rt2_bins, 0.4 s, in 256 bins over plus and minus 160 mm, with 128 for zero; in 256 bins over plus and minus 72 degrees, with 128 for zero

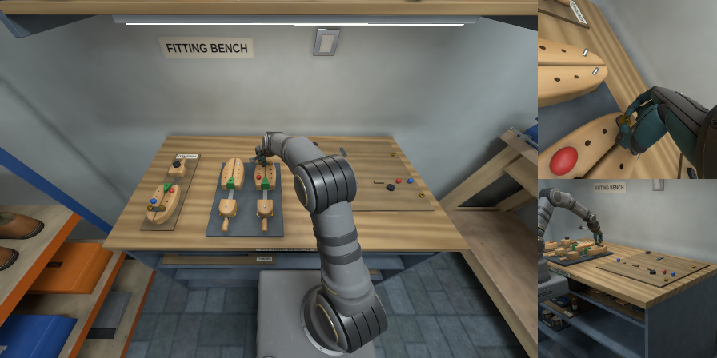R 592 193 59, 0 0 -100, 93 36 0, 6, tips 12 25 91, 15 50 92, 5 38 53. Base. Head 0 49. Camera 17 159 622, 65 0 -76, 0 -100 0

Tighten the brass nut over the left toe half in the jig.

0 128 128 128 128 128 114 255 128 128 128 128 128 128 128 128 128 128 128 128 128 128
